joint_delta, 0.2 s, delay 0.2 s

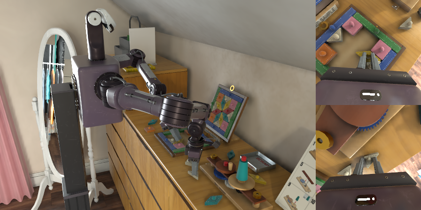R joints 95 67 -115 116 -71 -7 -5, 391 -300 1056, 0 0 -100, -61 -79 0, 28. L joints 93 31 -120 115 -33 -22 -71, 441 -15 1069, 32 -43 -85, -81 -59 -1, 13. Torso joints 934. Base. Camera -130 -1228 1759, 33 88 -35, 93 -36 -2

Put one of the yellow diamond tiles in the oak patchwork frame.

R500499500501499499501472 L500500500500500500500515 B500500500
